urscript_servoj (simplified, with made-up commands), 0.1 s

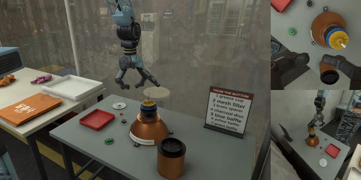R joints 65 47 19 113 -35 25 44, 443 -465 303, 1 -2 -100, 43 -90 2, 26, tips 0 -26 157, 30 125 157, 0 23 160, -30 124 157. Torso joints 788. Camera -403 -689 693, 88 22 -42, 22 -97 -3
servoj([1.1422, 0.8168, 0.3280, 1.9693, -0.6075, 0.4356, 0.7684])
rq_move(212)
set_thumb([0.000, -0.026, 0.157])
set_index([0.030, 0.125, 0.157])
set_middle([0.000, 0.023, 0.160])
set_ring([-0.030, 0.124, 0.157])
set_torso([0.788])

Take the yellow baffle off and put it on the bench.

servoj([1.2154, 0.9156, 0.4225, 1.8047, -0.6521, 0.5558, 0.5392])
rq_move(213)
set_thumb([0.000, -0.025, 0.157])
set_torso([0.789])
